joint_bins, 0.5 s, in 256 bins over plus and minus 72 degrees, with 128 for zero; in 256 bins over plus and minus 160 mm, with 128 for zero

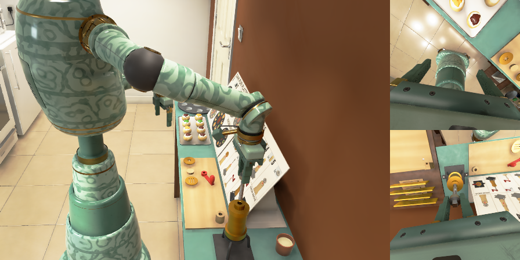R joints 53 99 -77 88 119 -77 -151, 268 -637 304, 0 0 -100, 33 94 0, 24. L joints 12 -5 -34 92 50 -131 82, 346 35 142, 0 0 -100, 0 -100 0, 110. Torso joints 528. Base. Camera -252 -1186 881, 46 73 -51, 86 -51 4

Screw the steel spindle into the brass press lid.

126 126 125 126 126 134 126 35 128 128 128 128 128 128 128 255 128 128 128 128
